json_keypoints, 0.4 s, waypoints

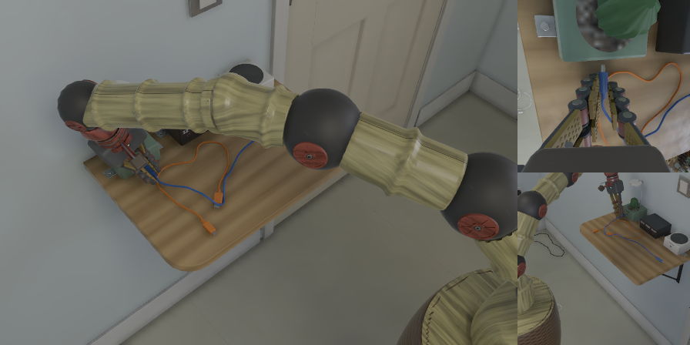R 701 383 41, 12 -35 -93, 18 -91 37, 11. Camera -46 592 932, 54 -35 -77, -52 -85 2
{"arm": {"points": [687.0, 425.1, 152.7, 698.2, 397.2, 35.6, 703.7, 369.2, 46.7]}}

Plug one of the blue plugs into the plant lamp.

{"arm": {"points": [695.9, 427.0, 151.1, 708.6, 394.7, 35.8, 712.2, 376.5, 43.1]}}
